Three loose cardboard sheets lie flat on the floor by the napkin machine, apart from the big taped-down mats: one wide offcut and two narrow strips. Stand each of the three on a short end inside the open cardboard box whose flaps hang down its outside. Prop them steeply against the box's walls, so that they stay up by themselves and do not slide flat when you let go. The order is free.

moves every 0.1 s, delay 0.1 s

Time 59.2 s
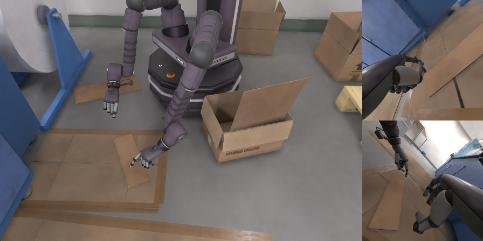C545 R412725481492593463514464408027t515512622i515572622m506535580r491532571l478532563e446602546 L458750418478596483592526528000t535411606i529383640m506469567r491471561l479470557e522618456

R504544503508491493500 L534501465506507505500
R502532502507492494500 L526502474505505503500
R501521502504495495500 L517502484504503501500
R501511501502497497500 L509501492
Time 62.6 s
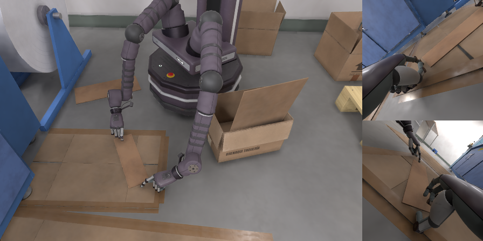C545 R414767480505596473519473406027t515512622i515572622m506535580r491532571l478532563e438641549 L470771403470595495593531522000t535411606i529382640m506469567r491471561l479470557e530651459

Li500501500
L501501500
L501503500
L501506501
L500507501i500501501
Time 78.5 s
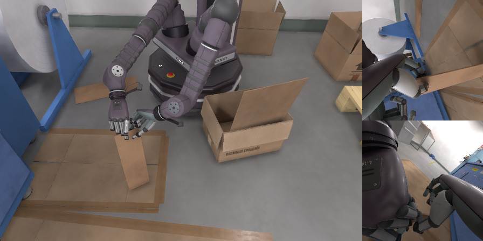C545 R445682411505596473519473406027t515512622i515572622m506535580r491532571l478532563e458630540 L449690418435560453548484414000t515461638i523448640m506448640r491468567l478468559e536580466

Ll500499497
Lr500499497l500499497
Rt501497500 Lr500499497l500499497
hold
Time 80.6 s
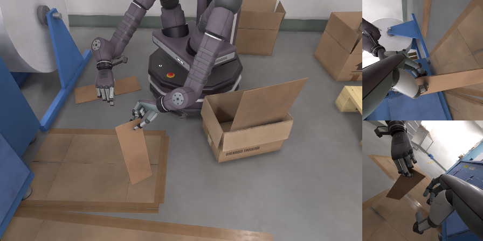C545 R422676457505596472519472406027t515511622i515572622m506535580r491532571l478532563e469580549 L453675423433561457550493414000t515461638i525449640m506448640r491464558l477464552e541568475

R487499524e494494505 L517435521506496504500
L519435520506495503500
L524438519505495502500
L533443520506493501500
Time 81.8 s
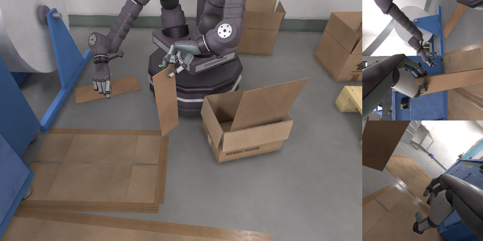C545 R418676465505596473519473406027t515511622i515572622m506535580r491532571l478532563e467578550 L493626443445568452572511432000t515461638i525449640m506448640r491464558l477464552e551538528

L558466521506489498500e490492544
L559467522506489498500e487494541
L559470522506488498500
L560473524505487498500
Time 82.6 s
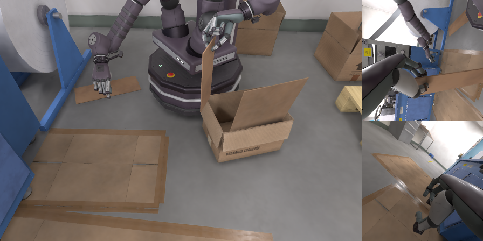C545 R418676465505596473519473406027t515511622i515572622m506535580r491532571l478532563e467578550 L533608458461575446589514456000t515461638i525449640m506448640r491464558l477464552e542536554

L561489532499485498500e483501516
L561493534498485498500
L561497535497485498500
L560500536496484497500
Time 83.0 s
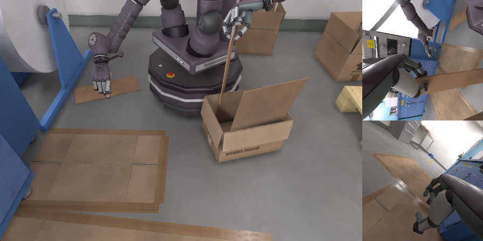C545 R418676465505596473519473406027t515511622i515572622m506535580r491532571l478532563e467578550 L553604468472575440595512472000t515461638i525449640m506448640r491464558l477464552e537537559

L560503537496484497500
L559506538495484497500e494500499
L559507539494484497500
L558508539494484497500
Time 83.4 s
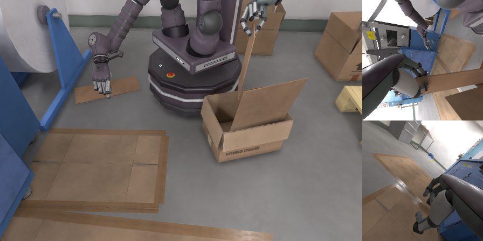C545 R418676465505596473519473406027t515511622i515572622m506535580r491532571l478532563e467578550 L573605480486572432599509489000t515461638i525449640m506448640r491464558l477464552e535537560

L558508539494484497500t504472487i495517492
L558508538495484497500
L557508538495484496500
L554507536495484497500e519498481
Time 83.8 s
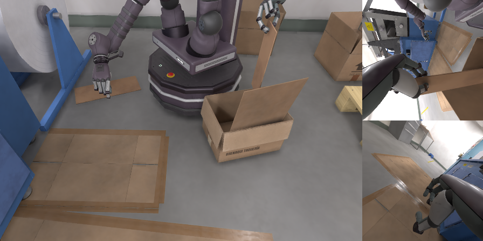C545 R418676465505596473519473406027t515511622i515572622m506535580r491532571l478532563e467578550 L593608492500567425600507506000t515461639i525449640m506448640r491464558l477464552e539536557

L549506532495486497500
L541506527496488497500
L532505521497491498500
L522503515498493498500
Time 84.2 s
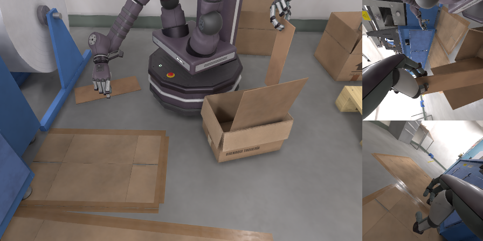C545 R418676465505596473519473406027t515511622i515572622m506535580r491532571l478532563e467578550 L608609502513562423598505520000t515461639i525449640m506448640r491464558l477464552e544536552

L514501510
hold
hold
hold
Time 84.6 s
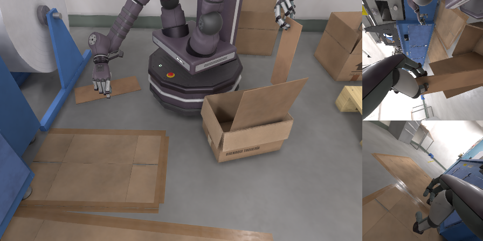C545 R418676465505596473519473406027t515511622i515572622m506535580r491532571l478532563e467578550 L614610506518561423597504526000t515461639i525449640m506448640r491464558l477464552e548536550

hold
hold
L500500501
hold
hold
L500500501
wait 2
L501503501499501502500i495518491
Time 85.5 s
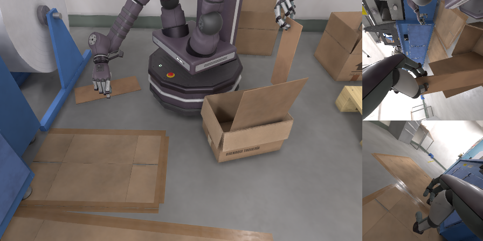C545 R418676465505596473519473406027t515511622i515572622m506535580r491532571l478532563e467578550 L614611506519561423596504526000t515461639i525449640m506448640r491464558l477464552e548536550

L503507501499503503500
L505514500499505504500
L506520499499506505500
L506528500499505505500
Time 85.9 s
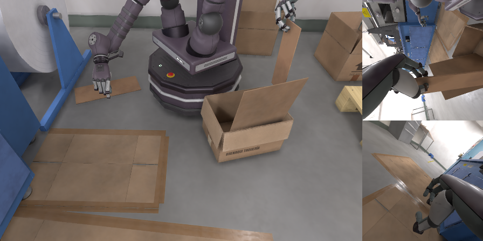C545 R418676465505596473519473406027t515511622i515572622m506535580r491532571l478532563e467578550 L615614506514561422597507523000t515462639i526450640m506448640r491464558l477464552e552537547

L505539500
L502549501
L501555501
L500556501500501500500
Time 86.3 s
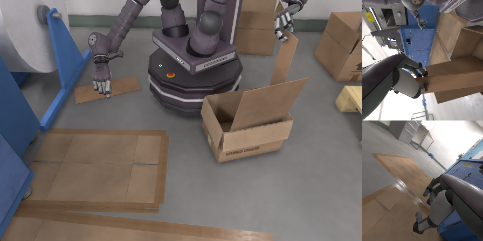C545 R418676465505596473519473406027t515511622i515572622m506535580r491532571l478532563e467578550 L616627505509560420598511519000t515462639i526450640m506448640r491464558l477464552e563540550

L501556501
L502556501
L503556501
L504555501
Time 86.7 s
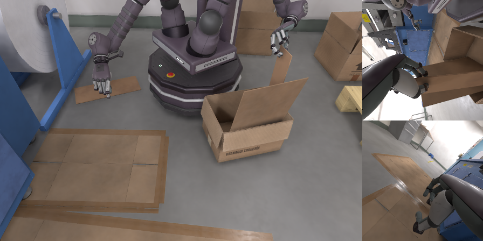C545 R418676465505596473519473406027t515511622i515572622m506535580r491532571l478532563e467578550 L617648506508560420598512518000t515462639i526450640m506448640r491464558l477464552e578550566

L503555502t505472487i493517491
L504555502
L503556502
L503553501
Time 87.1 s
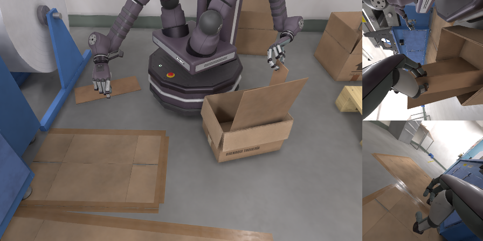C545 R418675465505596473519473406027t515511622i515572622m506535580r491532571l478532563e467578550 L619667506508560420598511518000t515461639i524450640m506448640r491464558l477464552e590562574

L503546501
L502536501
L502525501
L501516501
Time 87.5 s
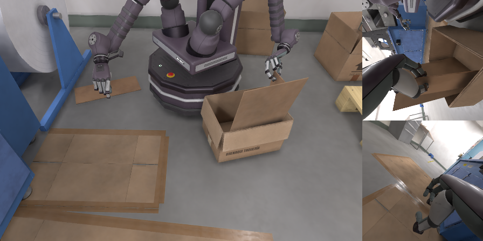C545 R418675465505596473519473406027t515511622i515572622m506535580r491532571l478532563e467578550 L619681506508560420598511518000t515461639i524450640m506448640r491464558l477464552e597572578

hold
hold
hold
hold
L500500500
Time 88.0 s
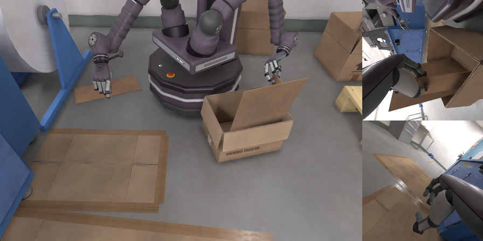C545 R418675465505596473519473406027t515511622i515572622m506535580r491532571l478532563e467578550 L620683506508560420598511518000t515461639i524450640m506448640r491464558l477464552e598574578

L500502500
L500505500
L500506501
L500507501
L500507501
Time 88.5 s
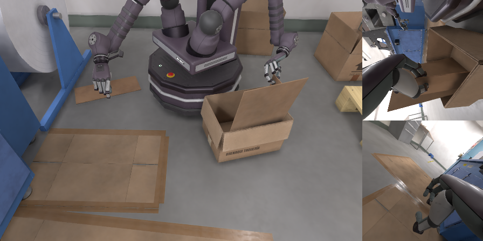C545 R418675465505596473519473406027t515511622i515572622m506535580r491532571l478532563e467578550 L620685506508560420598511518000t515461639i524450640m506448640r491464558l477464552e599575579

L499507500
L499506500
L499506500
L500506500
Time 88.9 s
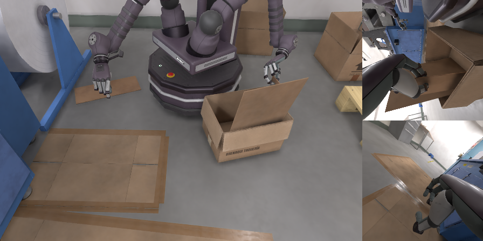C545 R418675465505596473519473406027t515511622i515572622m506535580r491532571l478532563e467578550 L620687506508560420598511518000t515461639i524450640m506448640r491464558l477464552e601577579

L500507500
L500507500
L500507500
L500499500
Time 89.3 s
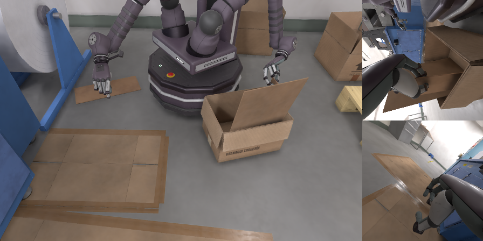C545 R418675465505596473519473406027t515511622i515572622m506535580r491532571l478532563e467578550 L620689506508560420598511518000t514461639i523450640m506448640r491464558l477464552e602579580

hold
hold
hold
hold
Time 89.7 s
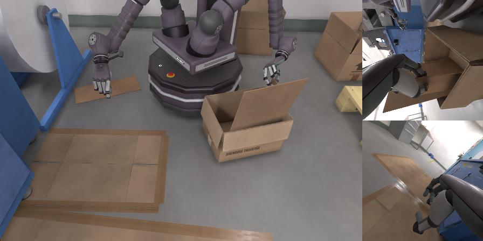C545 R418675465505596473519473406027t515511622i515572622m506535580r491532571l478532563e467578550 L620689506508560421598511518000t514461639i523450640m506448640r491464558l477464552e602579579

hold
Lt505473488i496517491
L500500501t503487495i498508496m500507496
Lt500501500i500499500m500499500
L502500502t500502500i500498500m500498500
L504500502500500501500t500504500i500496500m500496500
L507500502499500502500t501514500i501489500m500489500r500502503l500502503
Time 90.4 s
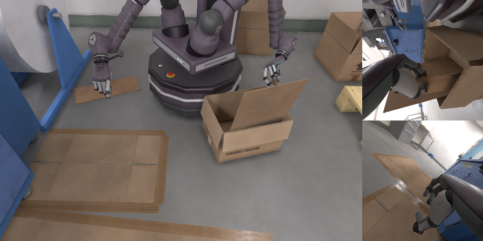C545 R418675465505596473519473406027t515511622i515572622m506535580r491532571l478532563e467578550 L620689507508560421598511518004t514465639i523447640m506445640r491464558l477464552e602579580

L509500502499500503500t501520500i500484500m500485500r500502506l500502505
L511500502499500503500t500515500i500489500m500491500r500502506l500502505
L512500503499500503500r500501507l501501506
L512500503499500503500r500502506l501501505
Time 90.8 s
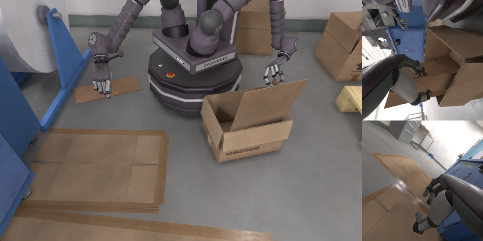C545 R418675465505596473519473406027t515511622i515572622m506535580r491532571l478532563e467578550 L623690507506560420597515518036t515483639i524432640m506432640r491466564l477467558e603581579

L512501503t500500501l500501504
L510501503500500502500r500501502l500501502
L508500503500499502500
L506497503
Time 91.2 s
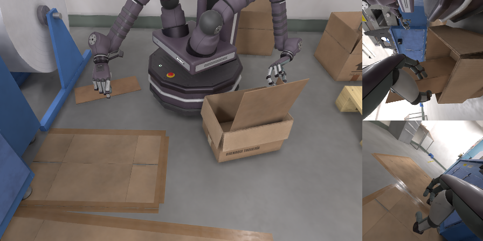C545 R418675465505596473519473406027t515511622i515572622m506535580r491532571l478532563e467578550 L627690508504559420597517518036t514483640i524432640m506432640r491468570l478468563e605584579

L504493504499500501500
L502486506
L501479509
L500472512500500500500
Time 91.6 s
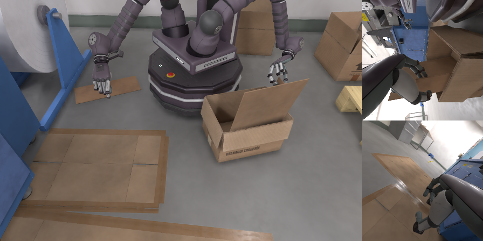C545 R418675465505596473519473406027t515511622i515572622m506535580r491532571l478532563e467578550 L628687510504559419597519518036t515483640i524432640m506432640r491468570l478468563e604582579

L499468515
L499466516
L498467516
L499473513
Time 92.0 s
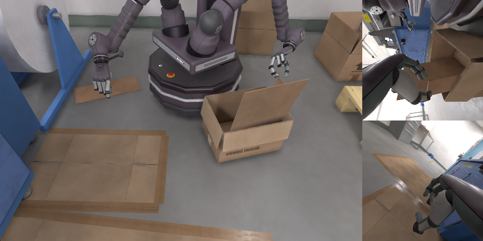C545 R418675465505596473519473406027t515511622i515572622m506535580r491532571l478532563e467578550 L628676515504559420597519518036t515483640i524432640m506432640r491468570l478468563e598574579

L499480510
hold
L500495503
hold
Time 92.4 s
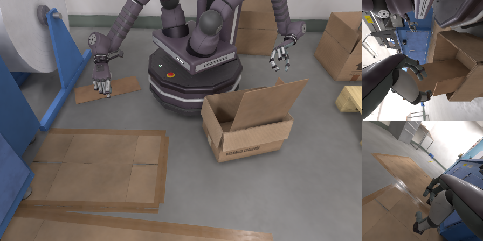C545 R418675465505596473519473406027t515511622i515572622m506535580r491532571l478532563e467578550 L628671517504559420597519518036t515483640i524432640m506432640r491468570l478468563e596570579

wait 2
Lt506498500i500495501m501499501
Lt534481498i502477503m501487504r500501508l500500502
Lt557455484i503440493m500457508r498491542l499502517
Lt552433464i502427477m499418489r494440567l491475550
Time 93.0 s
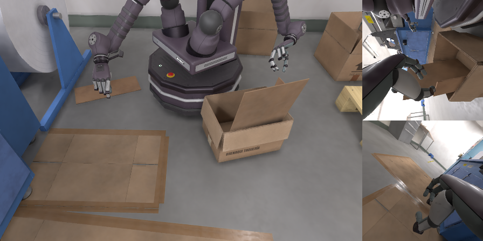C545 R418675465505596473519473406027t515511622i515572622m506535580r491532571l478532563e467578550 L628671517504559419597519518039t540472640i525414643m507422644r491469577l478469565e596571579

Lt518426450i501441468m498420473r491385538l481421546
Lt486442458i500474480m498457478r494391496l483402513
Lt481470479i500490490m499487489l491433485
Lt490491495i500499499m499500500
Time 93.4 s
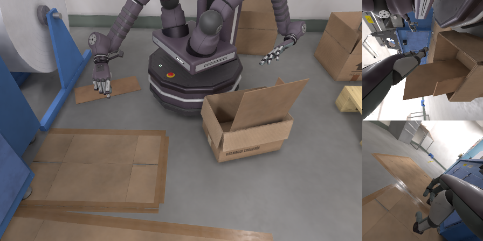C545 R418675465505596473519473406027t515511622i515572622m506535580r491532571l478532563e467578550 L628671517504559419597519518029t566384583i527343613m505337624r482347619l459374606e596571579

Lt498506508i501507508m500529518r500508506l500498498
Lt493514516i502521518m500599515r504568523l503530516
Lt483520518i503527520m501626463r508618489l513582506
Lt473520514i502527517m501586423r508603436l518593464
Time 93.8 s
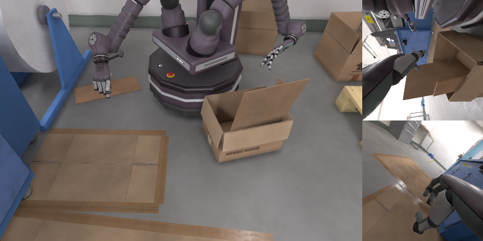C545 R418675465505596473519473406027t515511622i515572622m506535580r491532571l478532563e467578550 L628671517504559419597519518000t555397600i529363630m505443632r486425637l464414620e596571579

Li501517510r505548430l514556439
Lt490507502i500510505l506514457
Lt499502499m500499494r500500491l502500486
Lt500502499r500500497l501499494
